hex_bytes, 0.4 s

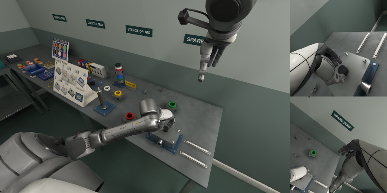R 200 211 382, 0 100 0, 52 0 85, 104, tips 9 -10 133, 25 112 135, 7 113 135, -11 113 131. L 121 607 421, 3 100 1, -88 4 -48, 35, tips 14 -25 134, 25 -77 135, 7 -77 135, -11 -44 71. Base. Head 31 41. Camera 720, 0 66 75, 100 0 0

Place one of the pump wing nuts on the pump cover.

7FB80280080080080000080080080080080080080080080080080080062A87E69B7DD801AC4BC97FB7F780080D7F98008007FA80D801812808800800800800800
